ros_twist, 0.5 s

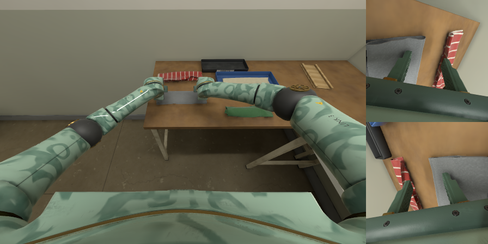R 685 -100 39, 72 -1 -69, -69 -2 -72, 56. L 682 126 38, 72 1 -70, 70 0 72, 55. Base. Head 0 58. Camera 140 0 545, 53 0 -85, 0 -100 0

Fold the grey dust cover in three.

right_twist: {linear: {x: -0.138, y: 0.000, z: -0.002}, angular: {x: 0.00, y: 0.00, z: 0.00}}
right_gripper: {position: 0.056}
left_twist: {linear: {x: -0.137, y: -0.001, z: 0.001}, angular: {x: 0.00, y: 0.00, z: 0.00}}
left_gripper: {position: 0.056}
cmd_vel: {linear: {x: 0.000, y: 0.000}, angular: {z: 0.000}}
head: {pan: 0.00, tilt: 0.00}
